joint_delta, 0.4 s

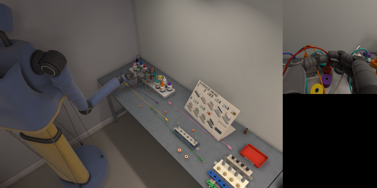R joints 8 -3 26 91 33 -13 77, 756 -705 143, 53 -83 -19, -83 -55 6, 0, tips 0 -13 161, 15 2 158, -15 11 161. Torso joints 927. Base. Camera -764 -1083 1402, 67 24 -70, 23 -97 -10

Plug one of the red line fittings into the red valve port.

R500500502488496510507501t500524481i500487491m500479488 B500500500
